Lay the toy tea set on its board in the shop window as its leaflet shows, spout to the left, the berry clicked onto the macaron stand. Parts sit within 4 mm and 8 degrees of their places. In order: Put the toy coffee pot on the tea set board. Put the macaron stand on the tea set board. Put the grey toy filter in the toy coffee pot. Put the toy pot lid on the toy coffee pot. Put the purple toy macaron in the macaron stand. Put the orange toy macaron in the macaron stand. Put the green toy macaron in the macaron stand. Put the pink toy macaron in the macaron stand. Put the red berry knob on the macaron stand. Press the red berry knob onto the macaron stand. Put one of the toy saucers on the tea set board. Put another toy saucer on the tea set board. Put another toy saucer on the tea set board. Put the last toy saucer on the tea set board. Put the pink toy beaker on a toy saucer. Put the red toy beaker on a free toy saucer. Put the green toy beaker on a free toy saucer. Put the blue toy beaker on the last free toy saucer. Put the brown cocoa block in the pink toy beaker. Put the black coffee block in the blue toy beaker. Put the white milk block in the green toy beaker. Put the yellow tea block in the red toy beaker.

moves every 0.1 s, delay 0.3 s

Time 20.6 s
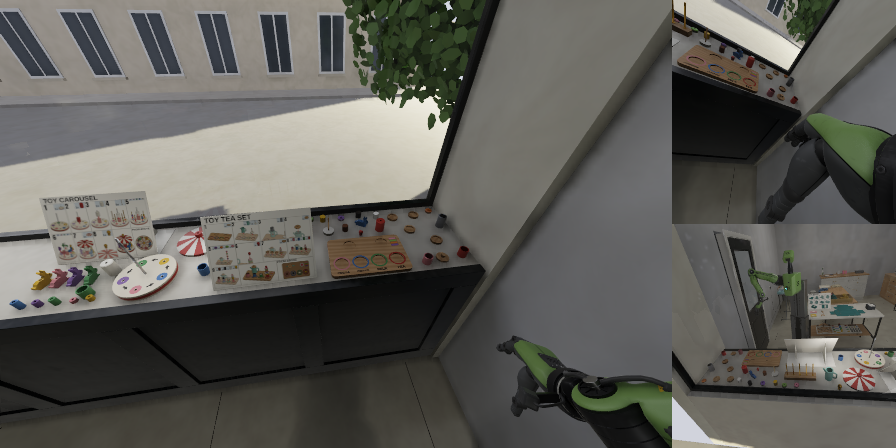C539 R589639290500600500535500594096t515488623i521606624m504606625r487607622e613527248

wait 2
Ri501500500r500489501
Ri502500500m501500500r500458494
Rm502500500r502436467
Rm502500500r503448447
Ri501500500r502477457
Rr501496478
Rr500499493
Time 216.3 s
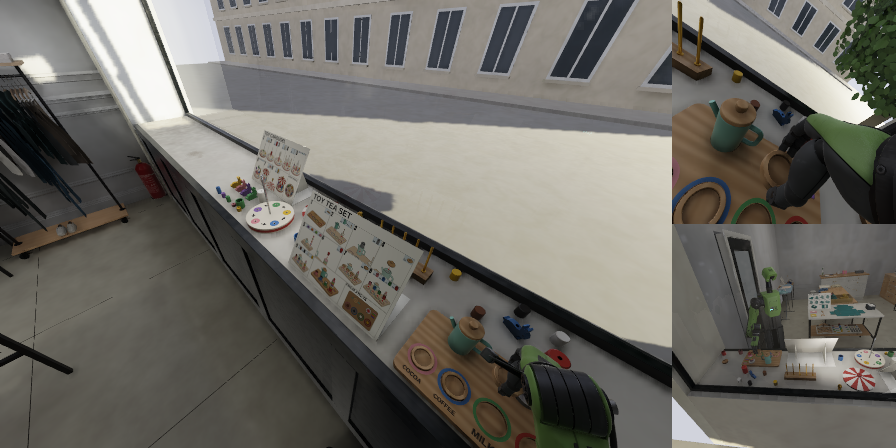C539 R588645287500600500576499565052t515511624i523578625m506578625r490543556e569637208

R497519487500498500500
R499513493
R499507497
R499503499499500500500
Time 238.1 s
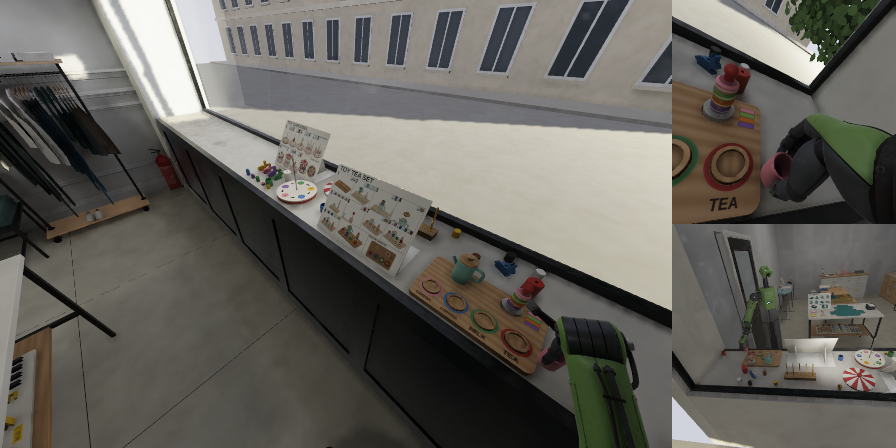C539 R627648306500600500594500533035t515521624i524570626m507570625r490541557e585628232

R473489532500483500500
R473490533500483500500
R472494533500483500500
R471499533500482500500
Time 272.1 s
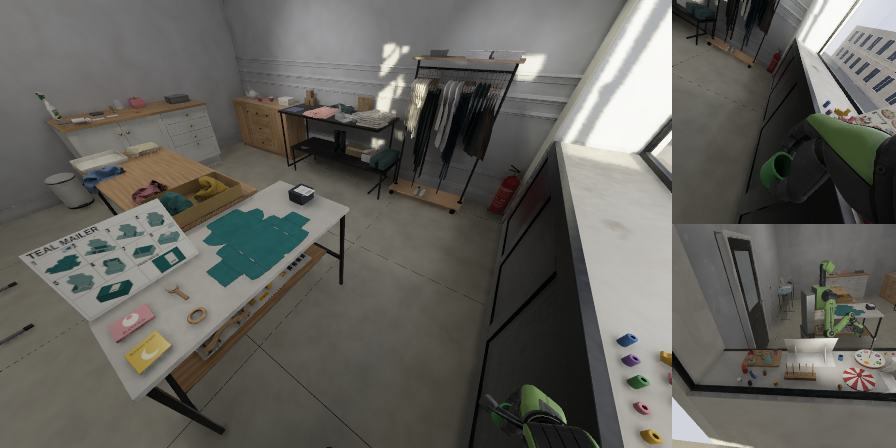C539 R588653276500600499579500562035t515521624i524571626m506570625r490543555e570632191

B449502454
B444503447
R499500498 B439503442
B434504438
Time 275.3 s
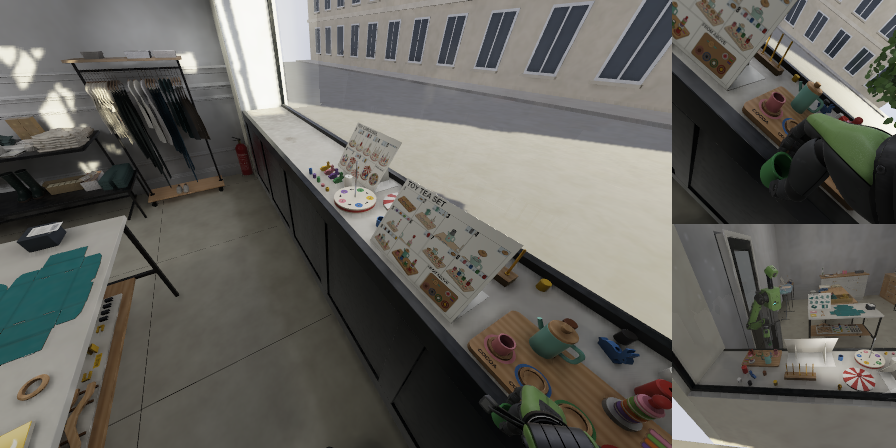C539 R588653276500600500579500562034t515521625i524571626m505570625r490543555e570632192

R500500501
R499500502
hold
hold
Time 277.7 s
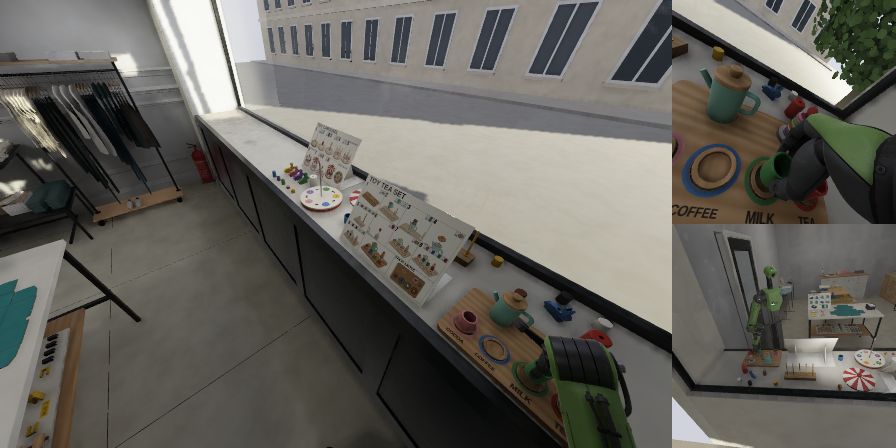C539 R618650296500600500595500532034t515521624i524571626m505570625r490543555e583630220

R500512500500498500500
R500510500500498500500
R499507500
hold
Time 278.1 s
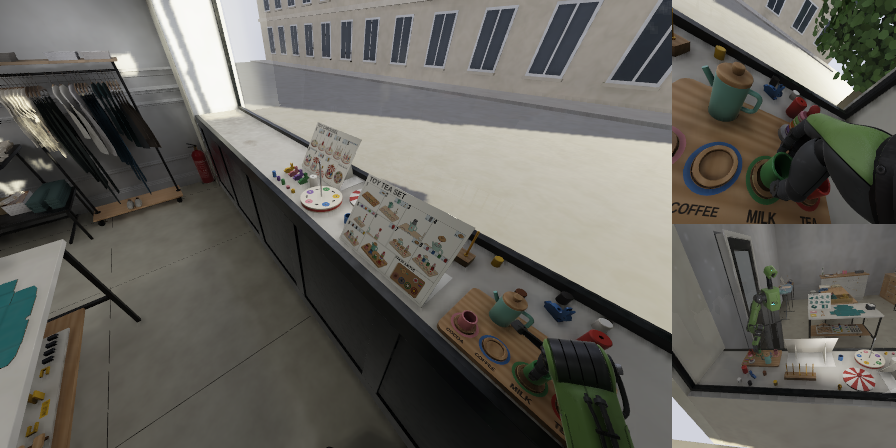C539 R618652296500600500594500533034t514521624i524571626m505570625r490543555e583631219

hold
hold
Rt501507499i500496499m500497499
R500499500t501500500i500499500m500499500
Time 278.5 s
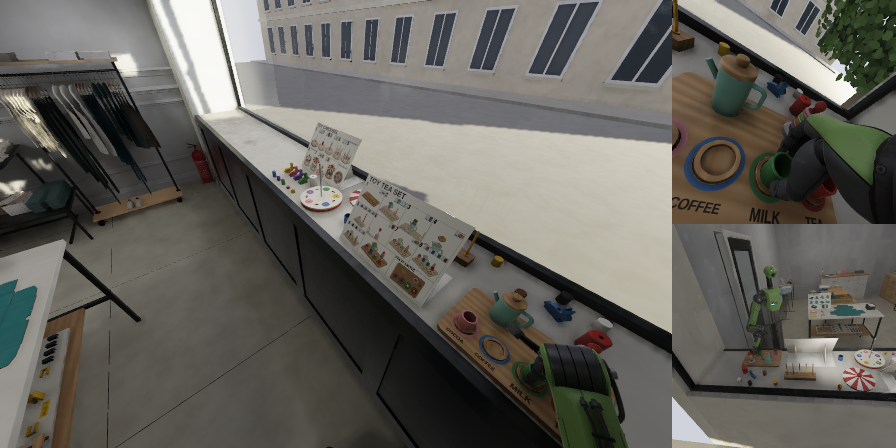C539 R618655296500600500594500535034t514521624i524571626m505570625r490543555e582631218

Rt500499500i500502500m500502500
Rt500498500i500503500m500503500
Rt500497500i500504500m500504500
Rt500493500i500508500m500508500r500499503
Rt500495500r500499505
Rm501505500r500499506
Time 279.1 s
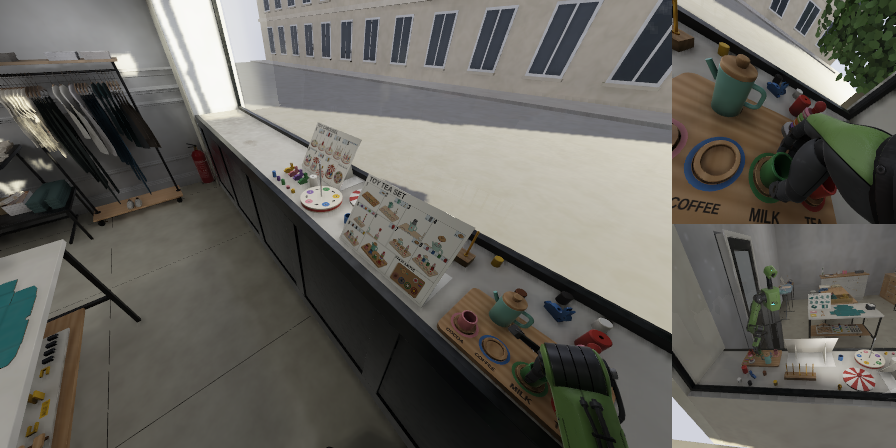C539 R618655296500600500594500535038t515519625i524573626m505572625r490543555e582631218

Rr500499506
Rr500499505
Rr500499504
hold
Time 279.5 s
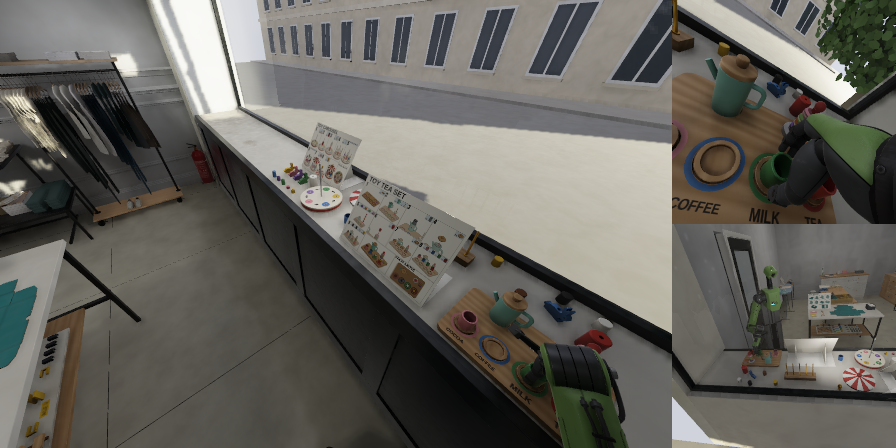C539 R618655296500600500594500535051t514513625i524580626m505579625r490542560e582631218

R499496501
R499489502500501500500
R496480505500500500500
R493473509500498500500
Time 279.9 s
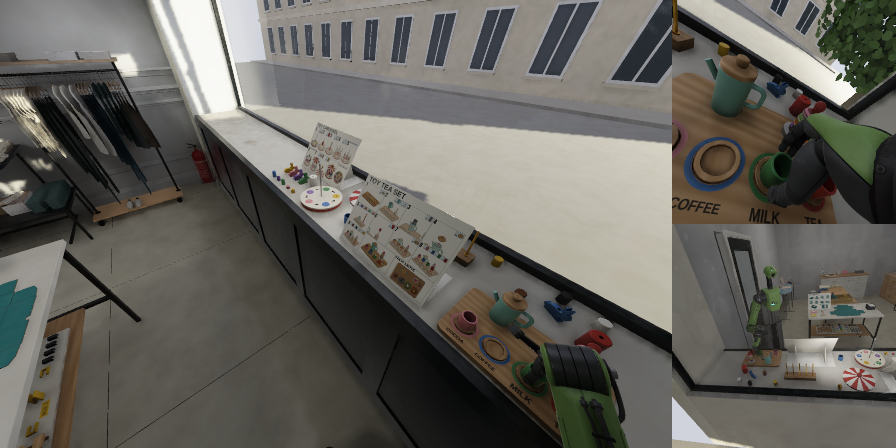C539 R618655296500600500594500535052t514513625i524580626m506580625r490540565e582631218

R489467514500495500500
R486464517500493500500
R485466518500491500500
R486471516500492500500
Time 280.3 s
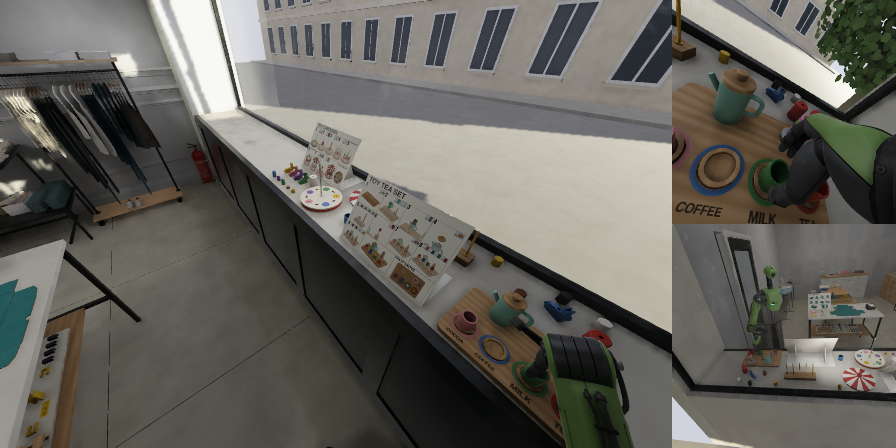C539 R616648298500600500593500536052t514513625i524580626m506580625r490540566e583630223

R490477513500493500500
R492483510500495500500
R495489506500497500500
hold
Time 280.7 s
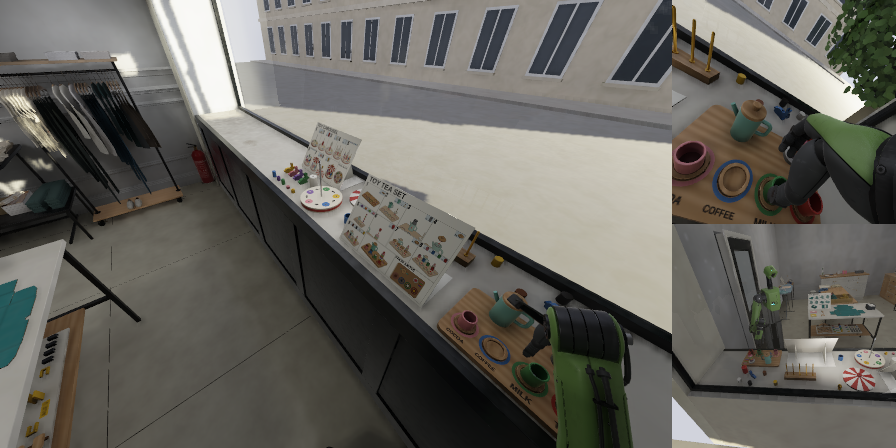C539 R610633306500600500588500547052t514513625i524580626m506580625r490540566e582629236

R499499501500499500500
hold
hold
B500500503
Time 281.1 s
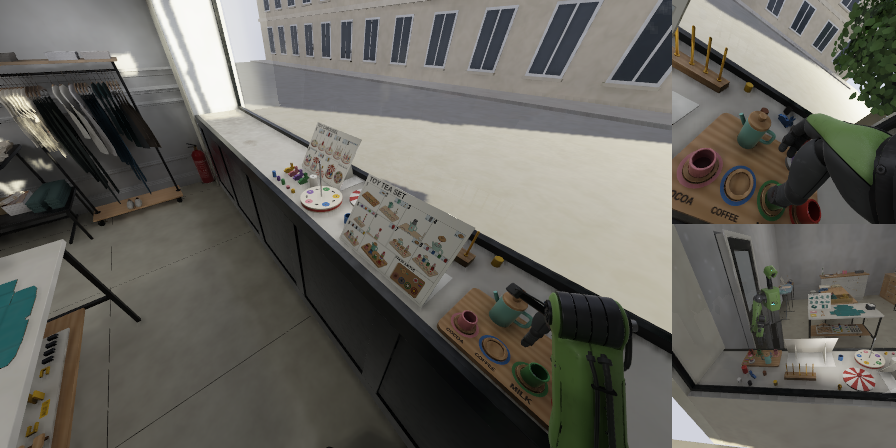C539 R609629308500600500586500550052t514513625i524580626m506580625r490540566e581628239

B500500514
B500500529
B500500545
R499500501 B500500557
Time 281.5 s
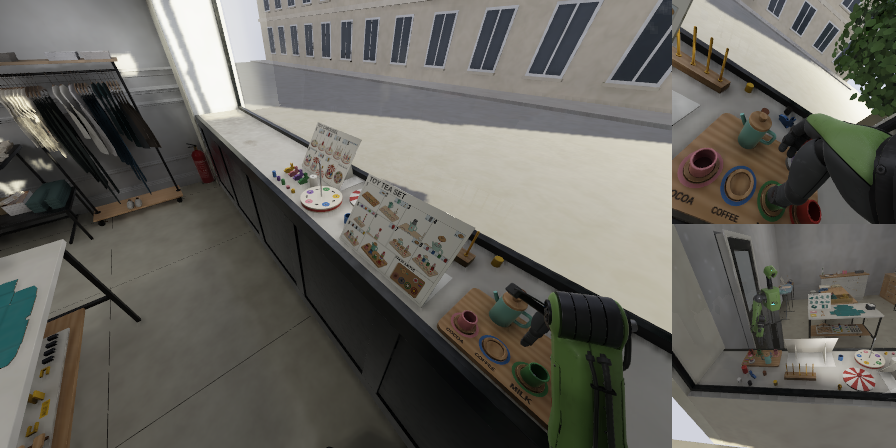C539 R608629308500600500586500551052t514513625i524580626m506580625r490540566e581628239

R499500501 B500500567
R499500501 B500500574
B500500576
B500500575
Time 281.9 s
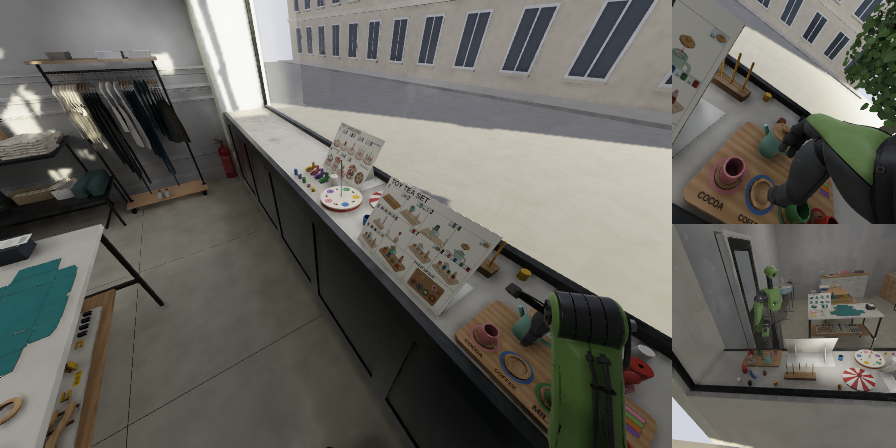C539 R608629308500600500586500551052t514513625i524580626m506580625r490540566e581629240

B499500570
B499500562
B500500551
R500499499 B500500538
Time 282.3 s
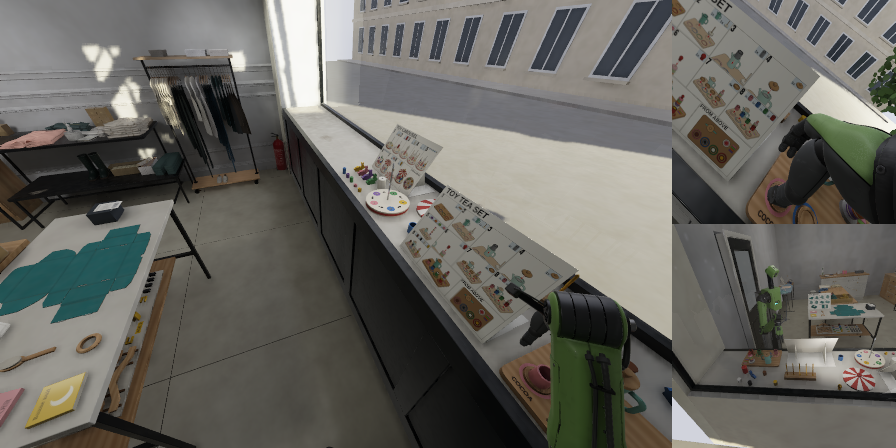C539 R608629308500600500586500551052t514513625i524580626m506580625r490540566e581629242

B500500522
B502500510
R500500498 B510500511
B522501523
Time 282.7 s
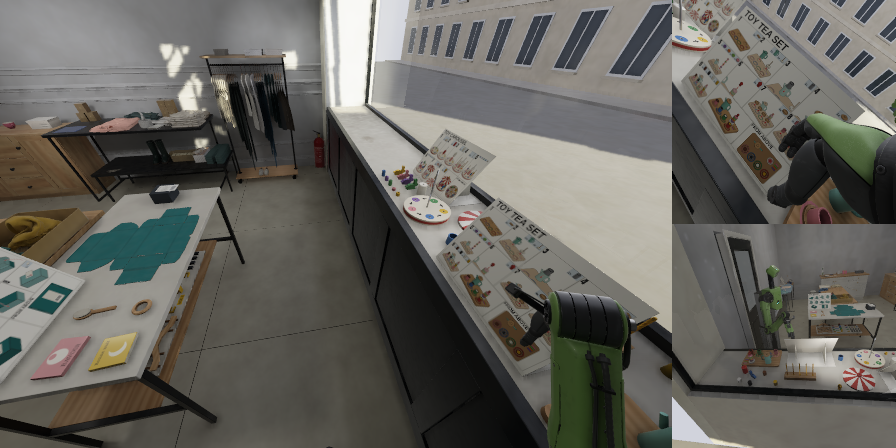C539 R608629308500600500586500551052t514513625i524580626m506580625r490540566e581628239

B535501538
R501502507 B547502548
R500502506 B556503558
B563504567
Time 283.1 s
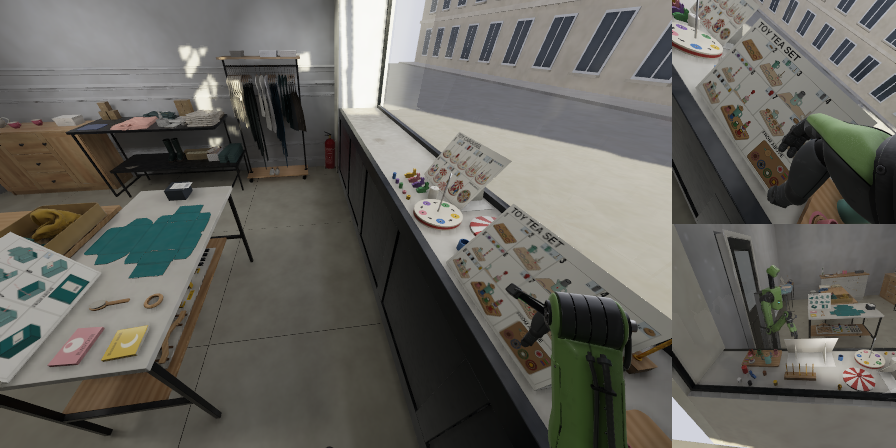C538 R608628309500600501586499551052t514513625i524580626m506580625r490540566e582629241

B566504571
B566504571
B563504569
R499499500 B558503564
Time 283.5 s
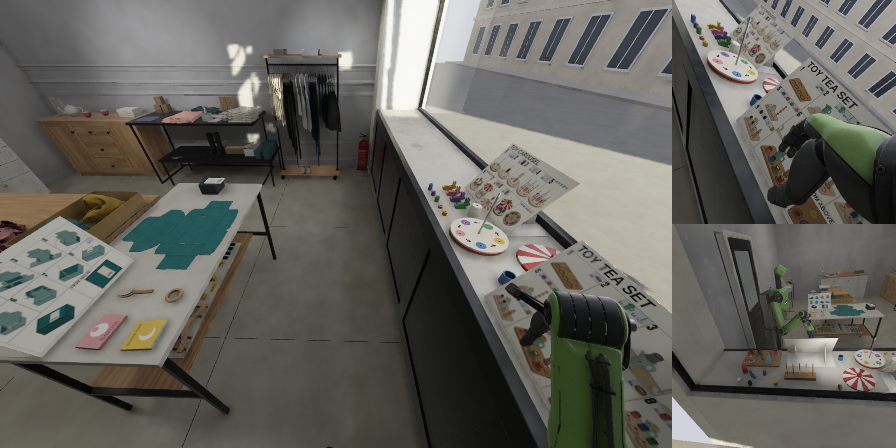C539 R608629308500600500586500551052t514513625i524580626m506580625r490540566e581629240

B550503554
B539502542
B526501528
R499498496 B512501512
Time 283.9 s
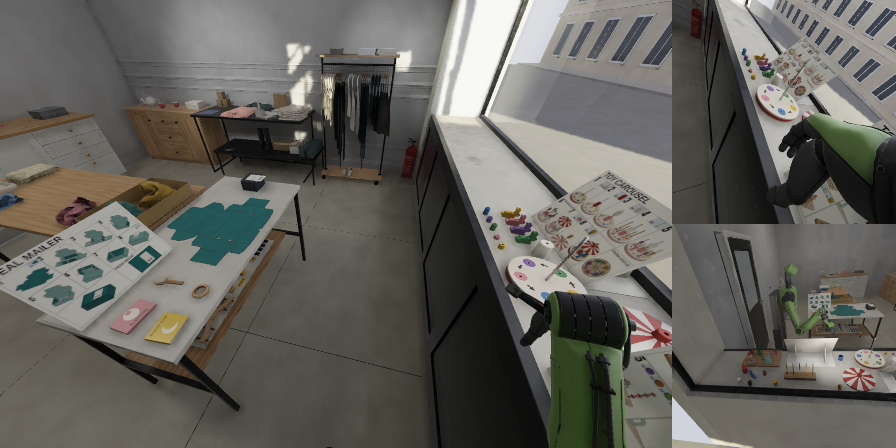C539 R608629308500600500586500551052t514513625i524580626m506580625r490540566e581628239

R500498495
hold
R499499498
hold
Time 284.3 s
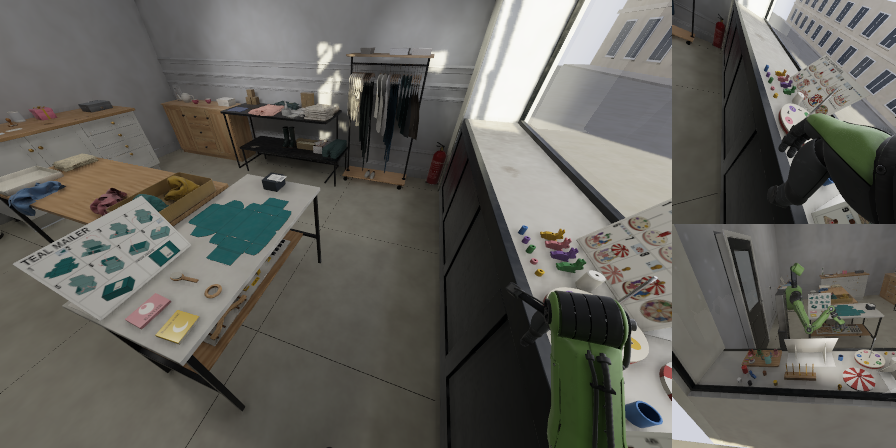C539 R608629308500600500586500551052t514513625i524580626m506580625r490540566e581628238

hold
hold
hold
hold
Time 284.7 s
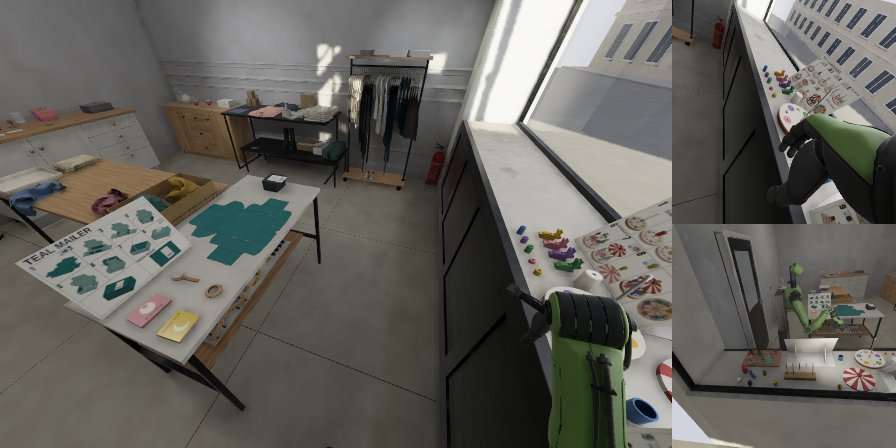C539 R609629308500600500586500551052t514513625i524580626m506580625r490540566e581628240

hold
hold
R510503498500505500500 B500500500
R521506495500510500500
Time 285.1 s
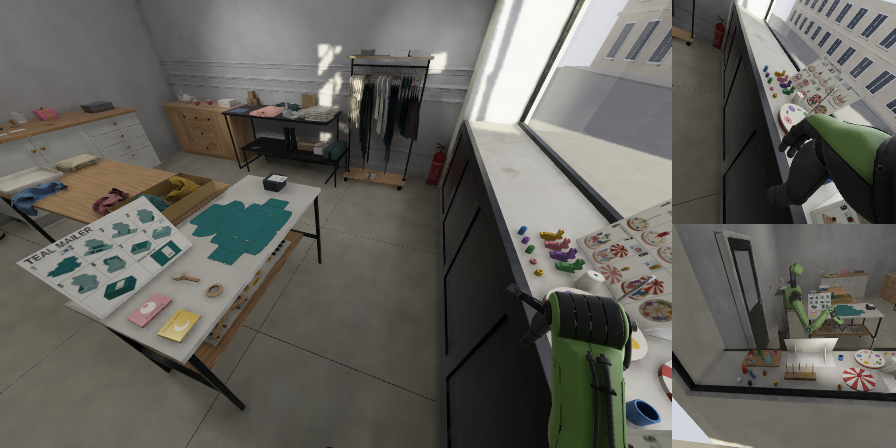C539 R608629308500600500586500551052t514513625i524580626m506580625r490540566e581628240

R532509493500515500500
R538510493500517500500
R542511492500518500500
R544512491500518500500
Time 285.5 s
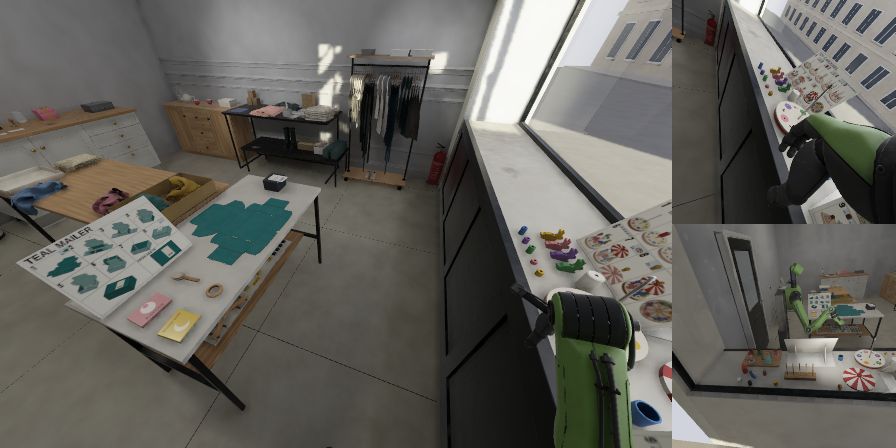C539 R614630307500600500591500543052t514513625i524580626m506580625r490540566e585627237

R546512490500518500500
R548512489500518500500
R547513486500518499500
R544514482500518499500
